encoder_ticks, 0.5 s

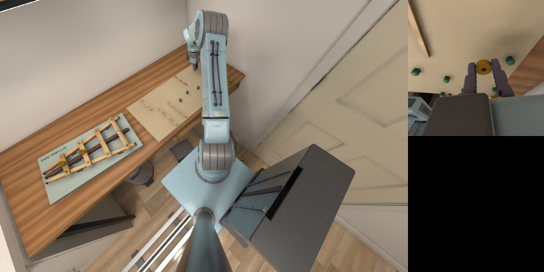R joints 45 56 15 72 -33 64 -66, 568 -385 942, 0 0 -100, 37 -93 0, 25. Torso joints 580. Base. Camera -17 140 1546, 30 -32 -90, -72 -69 0
2562,2680,2224,2864,1671,2776,1293,25,580,0,0,2048

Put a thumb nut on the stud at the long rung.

2527,2565,2307,3076,1632,2693,1228,0,581,0,0,2048
